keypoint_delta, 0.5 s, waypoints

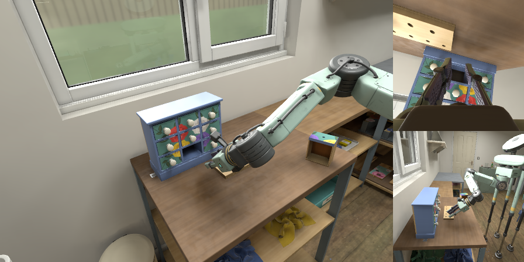R 13 450 591, -40 62 67, -74 22 -64, 30. Base. Camera 528, -5 48 87, 100 10 0

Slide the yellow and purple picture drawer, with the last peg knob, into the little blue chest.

R571455605560588402564574394 B500500500
